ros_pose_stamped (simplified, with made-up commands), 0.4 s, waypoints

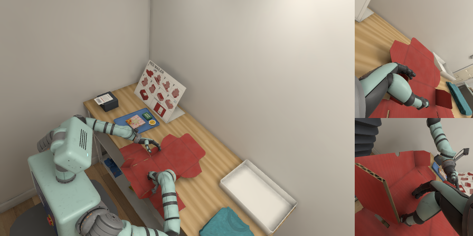R 432 -54 814, 0 0 -100, 7 100 0, 53, tips 12 7 104, 17 73 105, 3 73 104. L 546 82 885, -9 -99 -10, -92 5 38, 62, tips 13 -3 105, 18 -76 106, 5 -78 105. Base. Camera 4 -562 2012, 52 48 -70, 75 -65 11
right_pose: {position: {x: 0.4323, y: -0.0541, z: 0.8145}, orientation: {x: -0.033, y: -0.999, z: 0.000, w: 0.000}}
right_gripper: {position: 0.0533}
right_thumb: {thumb_x: 0.0125, thumb_y: 0.0074, thumb_z: 0.1044}
right_index: {index_x: 0.0174, index_y: 0.0732, index_z: 0.1050}
right_middle: {middle_x: 0.0031, middle_y: 0.0735, middle_z: 0.1045}
left_pose: {position: {x: 0.5455, y: 0.0819, z: 0.8851}, orientation: {x: 0.598, y: -0.440, z: 0.346, w: 0.573}}
left_gripper: {position: 0.0619}
left_thumb: {thumb_x: 0.0126, thumb_y: -0.0028, thumb_z: 0.1048}
left_index: {index_x: 0.0180, index_y: -0.0763, index_z: 0.1055}
left_middle: {middle_x: 0.0046, middle_y: -0.0783, middle_z: 0.1053}
base: {forward: 0.0000, left: 0.0000, turn_left: 0.000}

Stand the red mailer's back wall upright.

right_pose: {position: {x: 0.4320, y: -0.0556, z: 0.8070}, orientation: {x: -0.033, y: -0.999, z: 0.000, w: 0.002}}
right_gripper: {position: 0.0562}
right_thumb: {thumb_x: 0.0126, thumb_y: 0.0058, thumb_z: 0.1047}
right_index: {index_x: 0.0174, index_y: 0.0729, index_z: 0.1051}
right_middle: {middle_x: 0.0031, middle_y: 0.0742, middle_z: 0.1049}
left_pose: {position: {x: 0.5099, y: 0.0859, z: 0.8962}, orientation: {x: 0.568, y: -0.478, z: 0.381, w: 0.551}}
left_gripper: {position: 0.0608}
left_thumb: {thumb_x: 0.0127, thumb_y: -0.0025, thumb_z: 0.1048}
left_index: {index_x: 0.0179, index_y: -0.0764, index_z: 0.1055}
left_middle: {middle_x: 0.0030, middle_y: -0.0756, middle_z: 0.1054}
base: {forward: 0.0000, left: 0.0001, turn_left: 0.000}
